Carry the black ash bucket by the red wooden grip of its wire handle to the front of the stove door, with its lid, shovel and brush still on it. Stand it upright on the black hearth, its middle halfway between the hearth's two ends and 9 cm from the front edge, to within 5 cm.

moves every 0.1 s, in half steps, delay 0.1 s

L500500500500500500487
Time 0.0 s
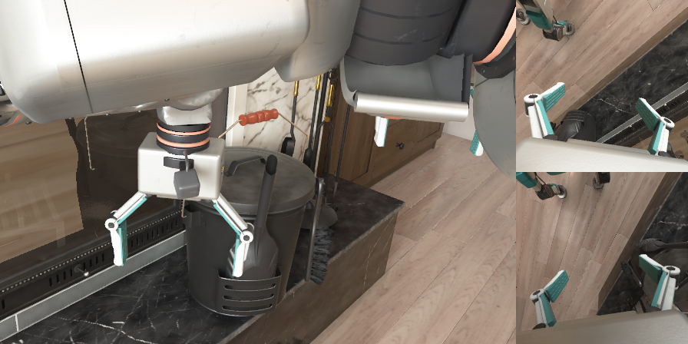C525 R576577451500600500400500503144e659502440 L484607401500600500400500503144e440527330

L501494504500502500500
L503486513500506500469
L505470527500514500500
L510454542500520500470
L513436558500522500500
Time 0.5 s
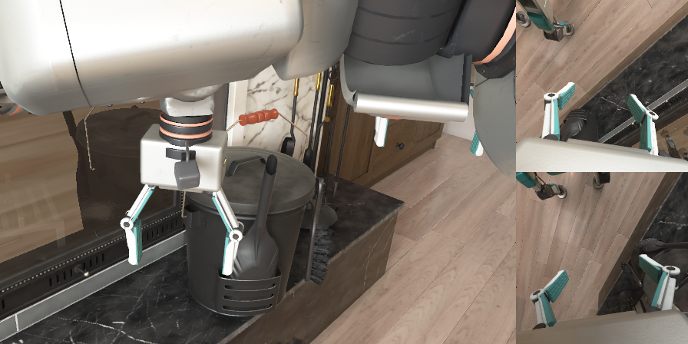C525 R576577451500600500400500503144e659502440 L484603405500600500400500510100e438525335

L516420571500524500490
L519412584500524500500
L522412592500526500500
L523418599500526500500
L523426607500526500500
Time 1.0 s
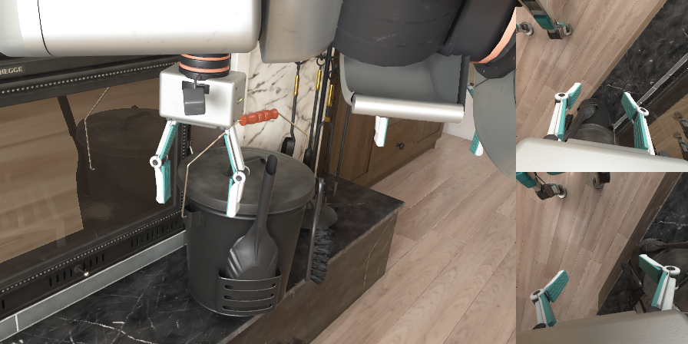C525 R576577451500600500400500503144e659502440 L488586422500600500404500528090e435514358

L526436612500524500500
L527446620500524500500
L528458621502524499500
L529466625502526499500e543434614
L529474625502526499500e549450611
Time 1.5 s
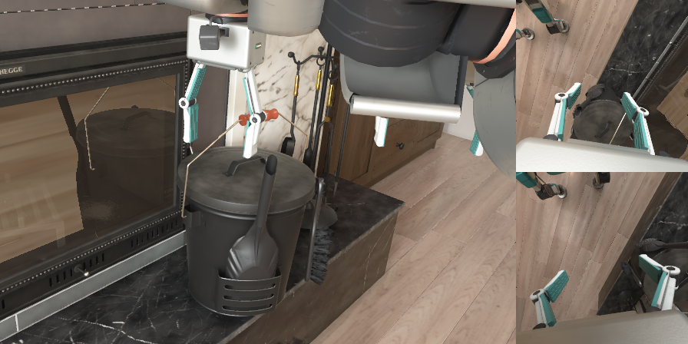C525 R576577451500600500400500503144e659502440 L494575447500600499410500545090e440496384

L529482628502526499500e556462610
L529490628502524499500e560472606
L527494630503524500500e564476598
L528498627503526500500e569490599
L528504627503526500500
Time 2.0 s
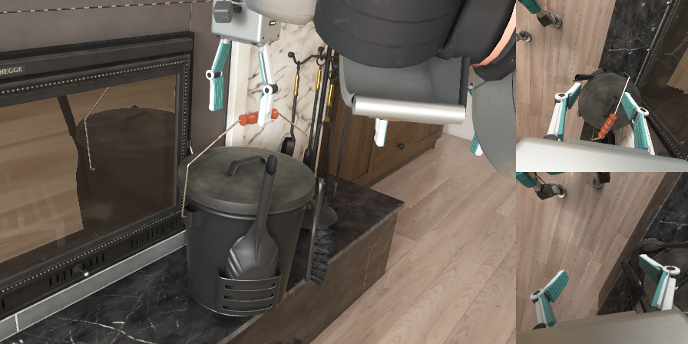C525 R576576451500600500400500503144e659501440 L500572474500600499420501560090e454489407

L527512620503526500500
L523512607503524500500
L517508583503522500500
L511504559503518500500
L504506536503512500500
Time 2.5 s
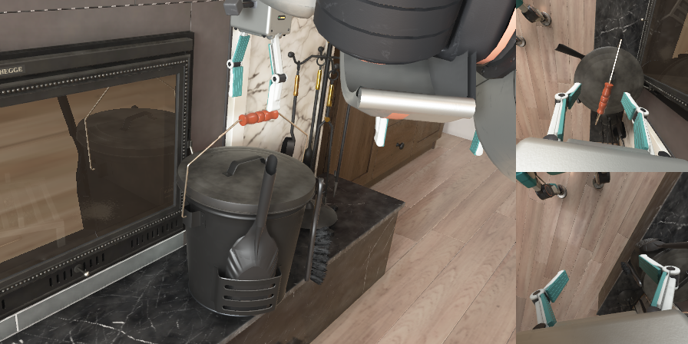C525 R576576451500600500400500503144e659502440 L506573495500600499432501573090e468490423

hold
hold
L498500501
hold
hold
hold
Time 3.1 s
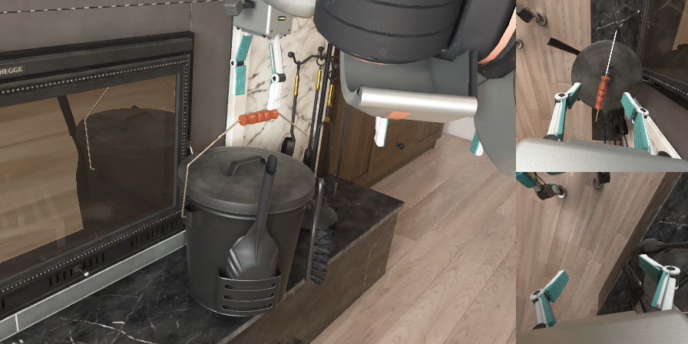C525 R576577451500600500400500503144e659502440 L506574498500600500434500575090e469491424

hold
hold
L497500500
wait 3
L501502502
L504512505
L509526511500500500489e510518512
L513550515e516530518
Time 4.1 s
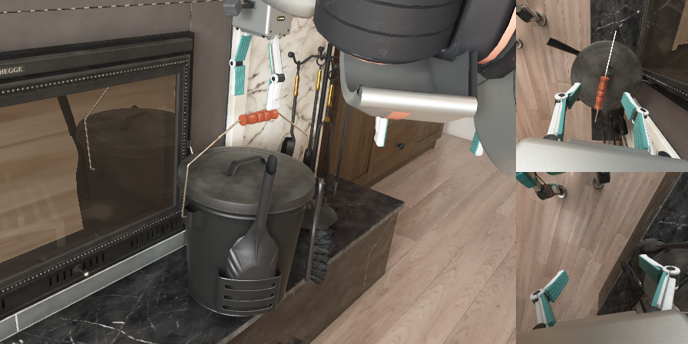C525 R576577451500600500400500503144e659502440 L506575498500600500434500575090e470492424

L517572520500500500471e521542524
L515588514e520548523
L508592509500500500479
L504576505
L501556502
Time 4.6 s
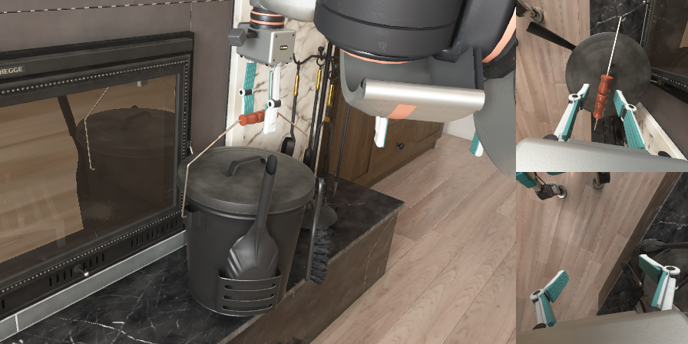C525 R576577451500600500400500503144e659502440 L508590501500600499434500575045e474501429

L500534500
hold
hold
L500500500500500500460
L500500500500500500460
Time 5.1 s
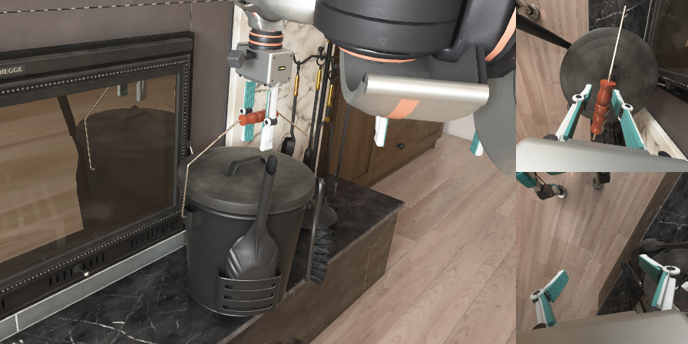C525 R576577451500600500400500503144e659501440 L508596501500600500434500575045e474503429

L500500500500500500460
L500500500500500500466
L500498500
hold
hold
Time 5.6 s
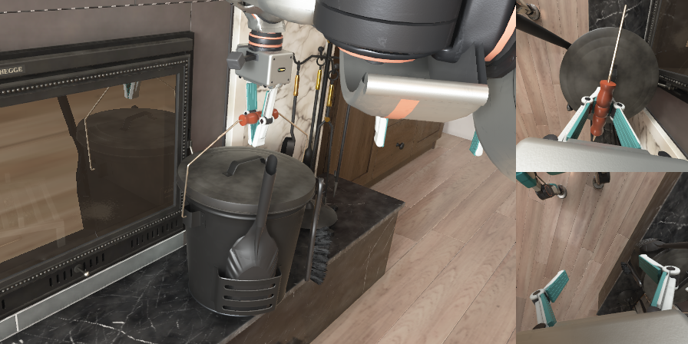C525 R576577451500600500400500503144e659501440 L508597501500600499434500575013e474503429

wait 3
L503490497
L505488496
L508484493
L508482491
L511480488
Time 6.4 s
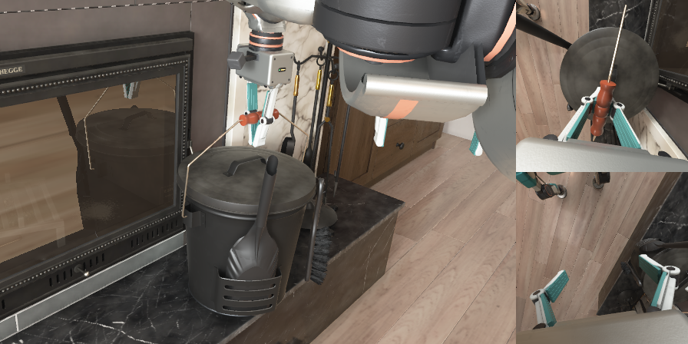C525 R576577452500600500400500503144e659501440 L509596500500600499434500575013e474502429

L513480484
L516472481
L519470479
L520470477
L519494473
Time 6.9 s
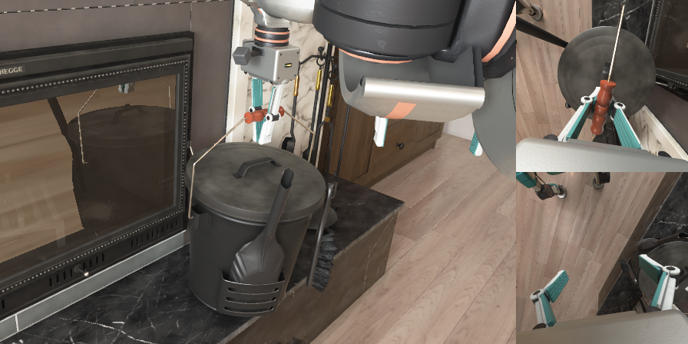C525 R576576451500600500400500503144e659501440 L512591497500600501434500575020e472498427

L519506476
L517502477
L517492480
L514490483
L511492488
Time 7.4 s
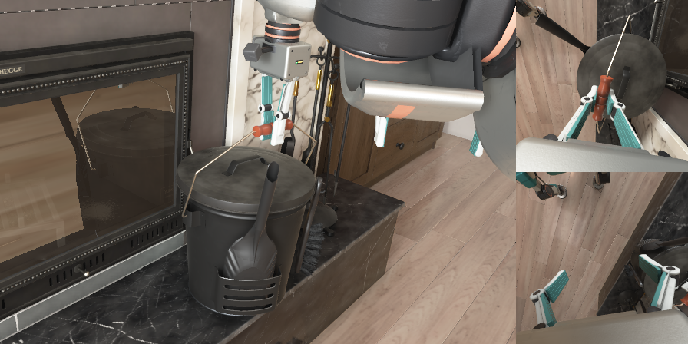C525 R576577451500600500400500503144e659502440 L516590492500600500434500575021e471497427

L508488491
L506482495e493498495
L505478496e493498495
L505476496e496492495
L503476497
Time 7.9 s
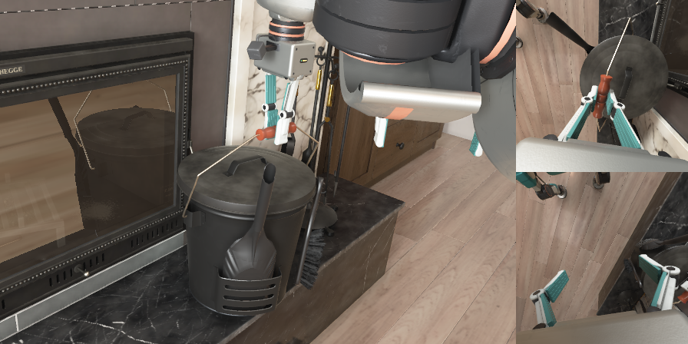C525 R576577451500600500400500503144e659502440 L517589491500600500434500575019e470496426

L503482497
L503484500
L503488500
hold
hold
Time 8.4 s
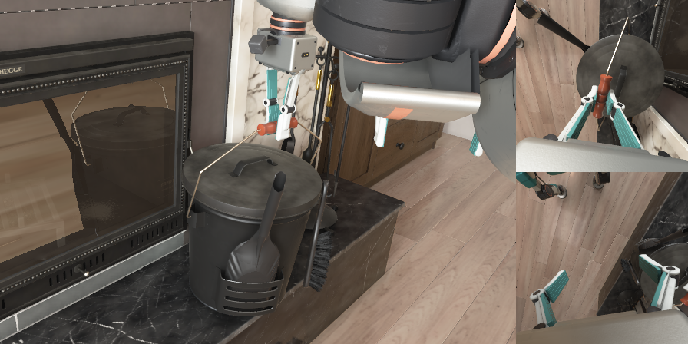C525 R576577451500600500400500503144e659502440 L517587491500600499434500575019e470495426

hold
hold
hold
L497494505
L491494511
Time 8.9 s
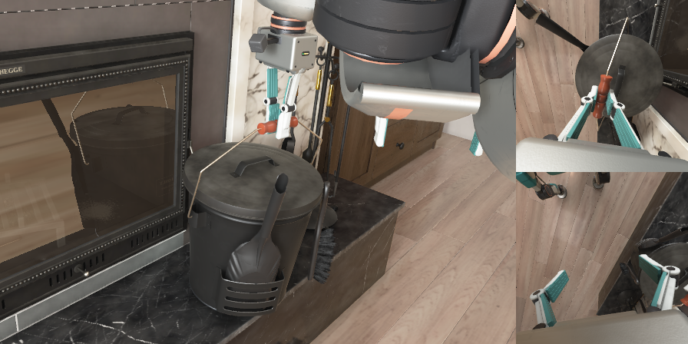C525 R576577451500600500400500503144e659502440 L517586491500600500434500575019e471495426

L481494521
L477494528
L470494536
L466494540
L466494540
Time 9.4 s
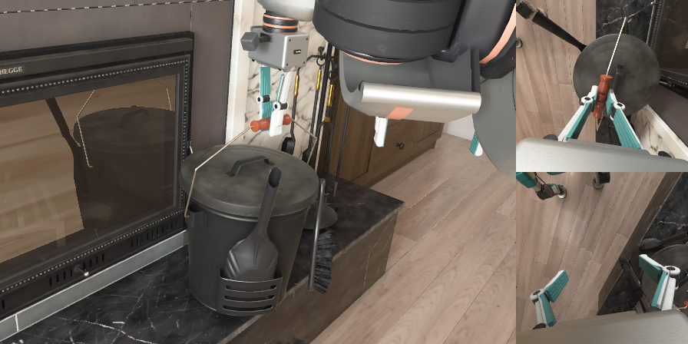C525 R576577451500600500400500503144e659502440 L513587496500600499434501575019e472497427

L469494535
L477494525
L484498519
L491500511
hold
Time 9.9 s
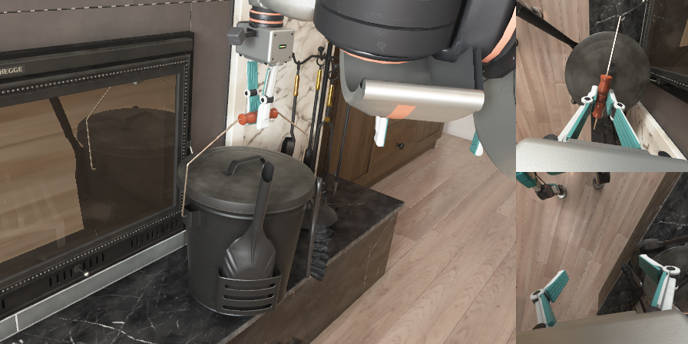C525 R576577451500600500400500503144e659502440 L507586502500600499434500575019e474498429

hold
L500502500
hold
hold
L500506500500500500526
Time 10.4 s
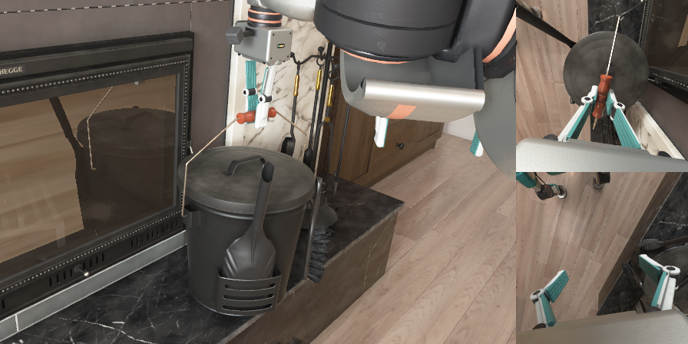C525 R576577451500600500400500503144e659502440 L507586503500600500434500575019e474498429

hold
hold
L500504500
hold
hold
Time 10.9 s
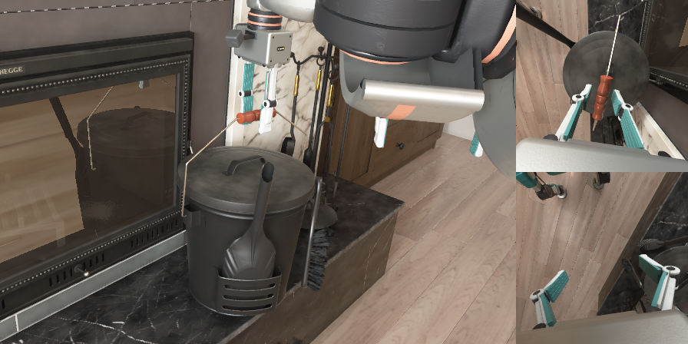C525 R576577451500600500400500503144e659502440 L507587503500600499434500575046e474498429

L500504500
L500516500
L502530499
L502544499e500528503
L502550499
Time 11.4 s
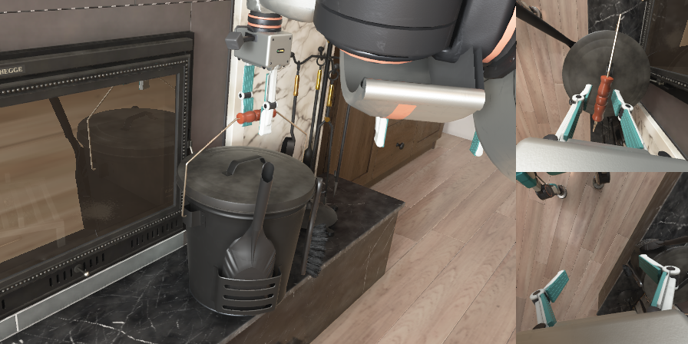C525 R576577451500600500400500503144e659502440 L507590502500600499434500575046e474500429

L500546500
L501530502
L500514500
hold
hold
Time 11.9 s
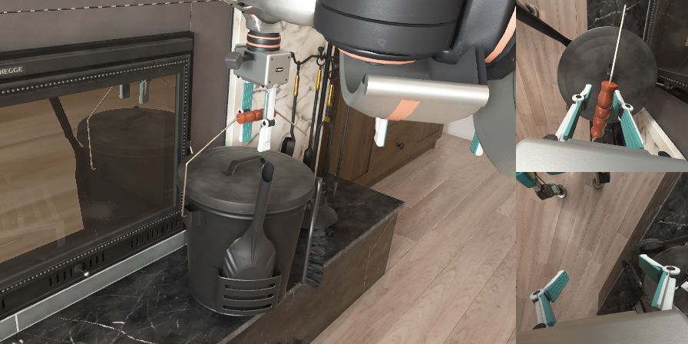C525 R576576451500600500400500503144e659502440 L507597502500600500434500575046e475504430

L500500500500500500460
L500500500502500499460
L500500500502500499460
L500500500500500500468
hold
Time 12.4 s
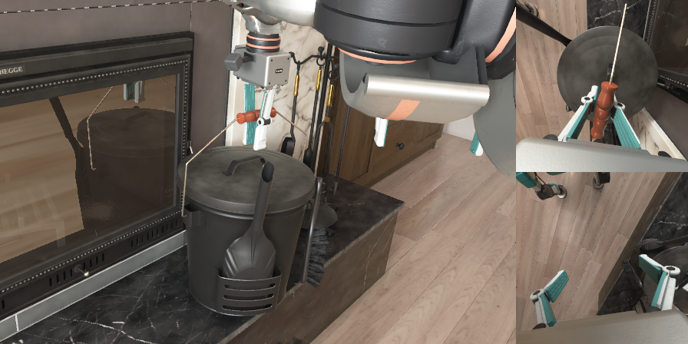C525 R576577451500600500400500503144e659502440 L507599502500600500434501575004e475505430

hold
hold
hold
hold
hold
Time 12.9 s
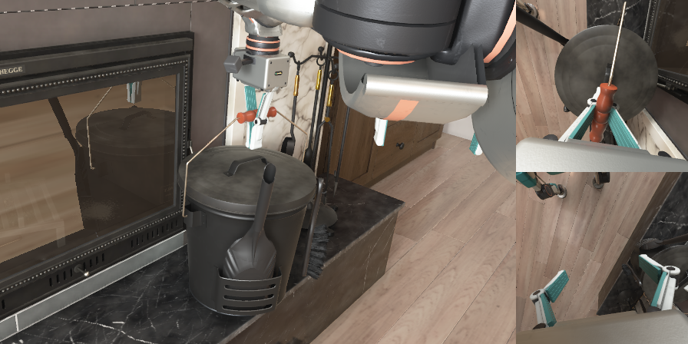C525 R576576451500600500400500503144e659502440 L507599502500600499434500575000e475505430

hold
L503488497
L505486496
L506482492
L509480489
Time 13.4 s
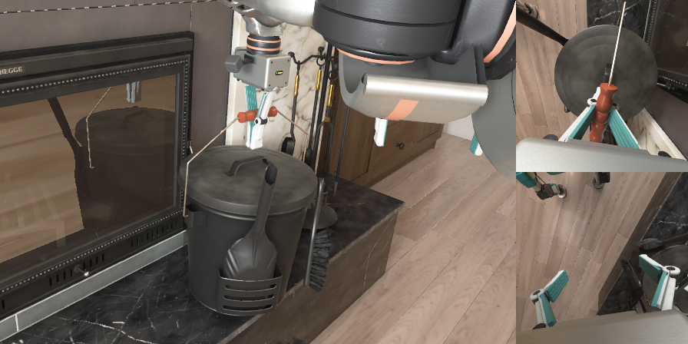C525 R576577452500600500400500503144e659502440 L508598502500600499434500575000e475504430

L511480485
L514480483
L517470480
L520468477
L522468476
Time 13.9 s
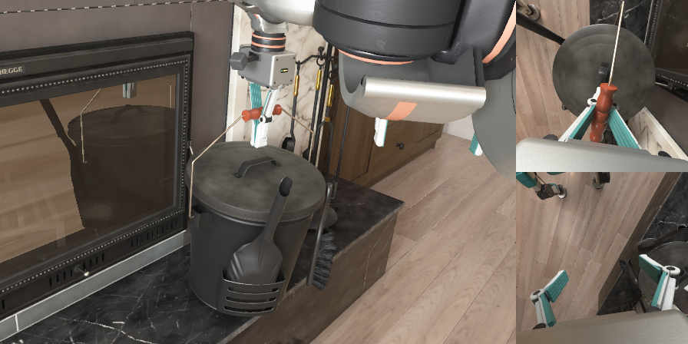C525 R576577452500600500400500503144e659502440 L510596499500600500434500575000e473501429

L523472475
L522478473
L520480475
L520478477
L518478481
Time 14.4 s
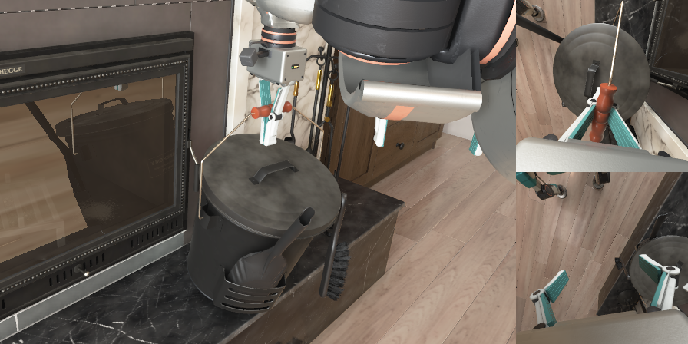C525 R576577452500600500400500503144e659502440 L515593494500600500434500575000e472498427

L514478485
L511478488
L506472492
L505468493
L505468496
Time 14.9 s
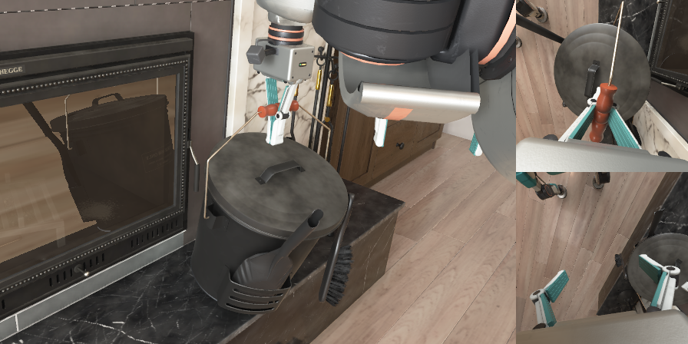C525 R576577452500600500400500503144e659502440 L517591491500600500434500575000e471496427

L503474497
L500480500e497502497
Le497504497
hold
hold
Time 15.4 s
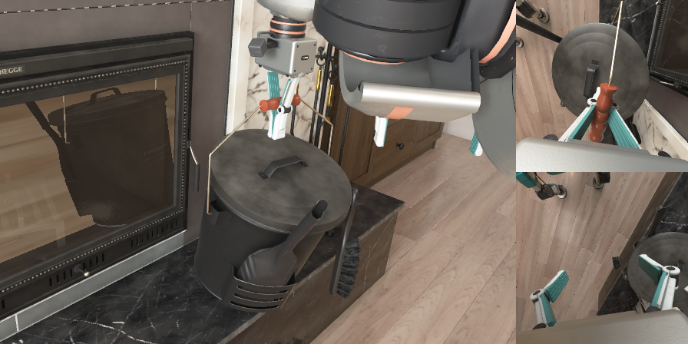C525 R576577451500600500400500503144e659501440 L517588491500600499434500575000e471496426

hold
hold
hold
L503484497
L503484497
